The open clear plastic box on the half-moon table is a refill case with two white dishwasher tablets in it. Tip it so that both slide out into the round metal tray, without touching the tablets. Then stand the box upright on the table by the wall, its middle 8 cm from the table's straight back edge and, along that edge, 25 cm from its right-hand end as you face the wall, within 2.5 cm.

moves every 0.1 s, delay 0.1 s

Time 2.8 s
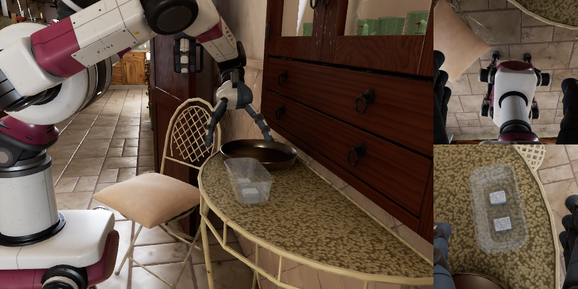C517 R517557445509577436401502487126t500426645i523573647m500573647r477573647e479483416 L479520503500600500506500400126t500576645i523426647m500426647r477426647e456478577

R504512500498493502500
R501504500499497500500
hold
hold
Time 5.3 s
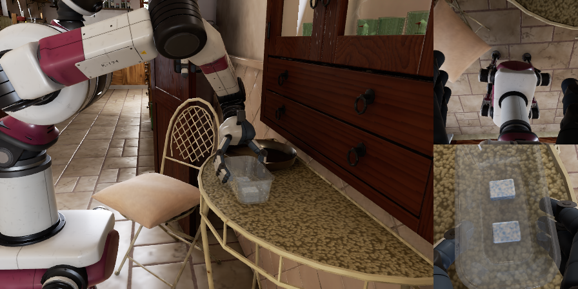C517 R519575440512577437402500481072t500454645i523544647m500543647r477543647e483491414 L479520503500600500506500400126t500576645i523426647m500426647r477426647e456478577

R503464510514499504500
R505463517517499505500
R507467523517499505500
R509473529517499505500
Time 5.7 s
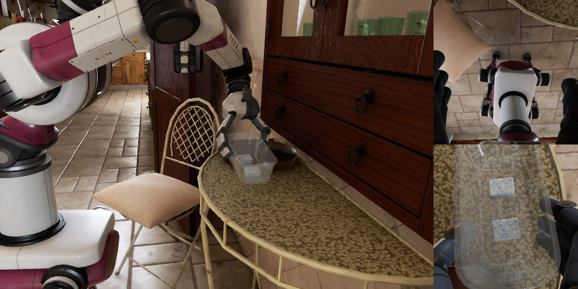C517 R521560447508589456402499479072t500454645i523544647m500543647r477543647e480485406 L479520503500600500506500400126t500576645i523426647m500426647r477426647e456478577

R510478532518499504500
R510483535518498504500
R510486536517498504500
R511490538517498505500
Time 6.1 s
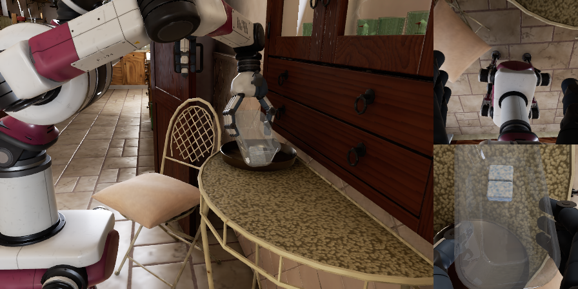C517 R526553462503598480403498477072t500454645i523544647m500543647r477543647e480486408 L479520503500600500506500400126t500576645i523426647m500426647r477426647e456478577

R511493538518499505500
R511496538518499504500
R511497538518499504500
R511499539518498504500
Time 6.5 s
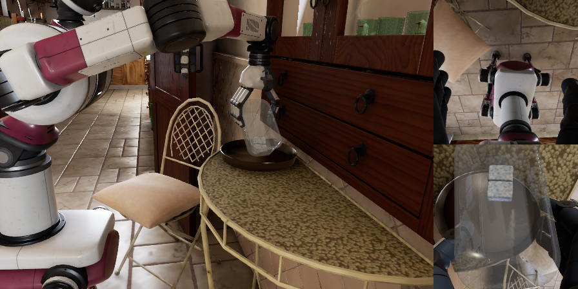C517 R531550479496600506403498475072t500454645i523544647m500543647r477543647e483492413 L479520503500600500506500400126t500576645i523426647m500426647r477426647e456478577

R511501537517498504500
R509502531514499503500
R506501522510500502500
R503500512506500501500
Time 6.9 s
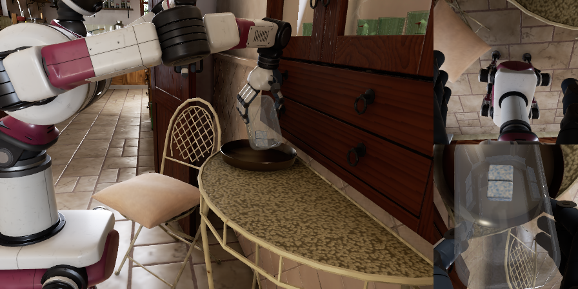C517 R535551492491596526404499473072t500454645i523544647m500543647r477543647e485499419 L479520503500600500506500400126t500576645i523426647m500426647r477426647e456478577

hold
hold
hold
R499501502505500501500
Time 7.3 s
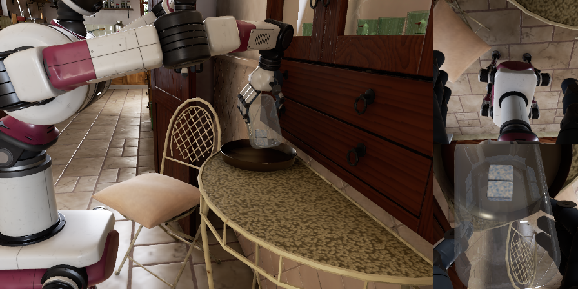C517 R535551493491596528404499473072t500454645i523544647m500543647r477543647e485500420 L479520503500600500506500400126t500576645i523426647m500426647r477426647e456478577

R498501505510500503500
R498503507514500504500
R498504509517500505500
R498506508518500506500
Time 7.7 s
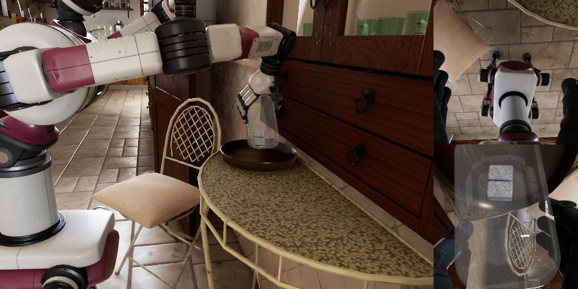C517 R534552497487588545404499472072t500454645i523544647m500543647r477543647e486505413 L479520503500600500506500400126t500576645i523426647m500426647r477426647e456478577

R498507507519500506500
R498507506519500506500
R498505505519500506500
R499503504519500506500
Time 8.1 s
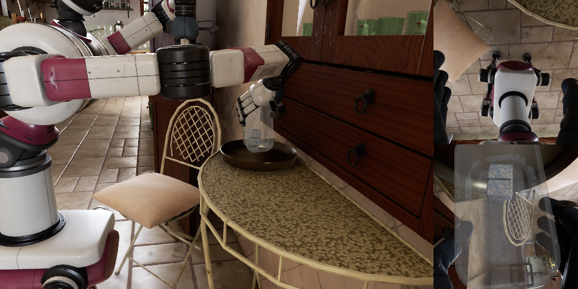C517 R533554500480571567404499472072t500454645i523544647m500543647r477543647e487516406 L479520503500600500506500400126t500576645i523426647m500426647r477426647e456478577

R499502504519500505500
R499502503519500505500
R499501503518500506500
R500500502518500506500
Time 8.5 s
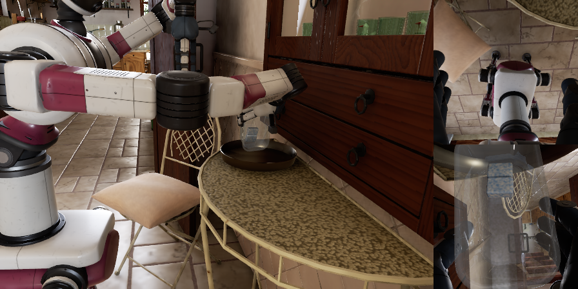C517 R532554502475549584404499472072t500454645i523544647m500543647r477543647e486528402 L479520503500600500506500400126t500576645i523426647m500426647r477426647e456478577

R500499501517500505500
R500500500513500504500
R500500500508500503500
R499500500504500501500
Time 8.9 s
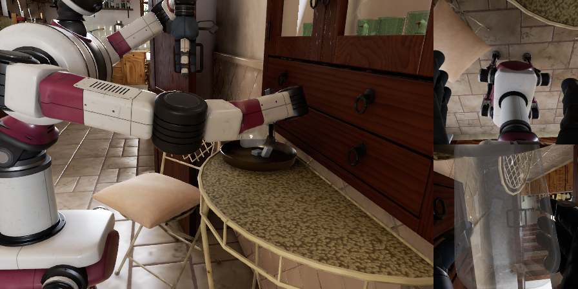C517 R533554502473531591404499472072t500454645i523544647m500543647r477543647e485537401 L479520503500600500506500400126t500576645i523426647m500426647r477426647e456478577

hold
hold
hold
R501494497496499498500
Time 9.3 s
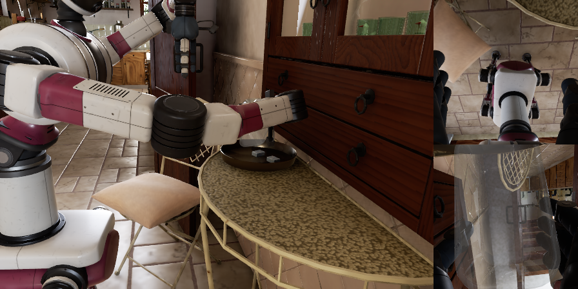C517 R532554502473530592404500472072t500454645i523544647m500543647r477543647e484538401 L479520503500600500506500400126t500576645i523426647m500426647r477426647e456478577

R502488494491499496500
R502484488486498493500
R502484483484498492500
R503486477483498492500
